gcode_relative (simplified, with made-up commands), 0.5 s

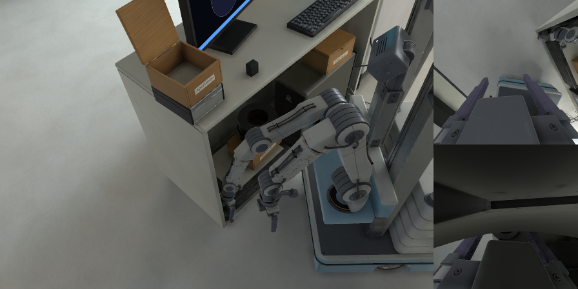R 763 -11 123, 16 12 -98, 59 -81 0, 80. L 559 249 575, 0 0 -100, 25 -97 0, 80. Camera 608 826 1753, 10 -62 -78, -99 -2 -11

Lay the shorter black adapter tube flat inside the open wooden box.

T1 G91 G1 X0.2 Y-0.2 Z-0.5 A0.0 B0.0 C0.0 S56.0
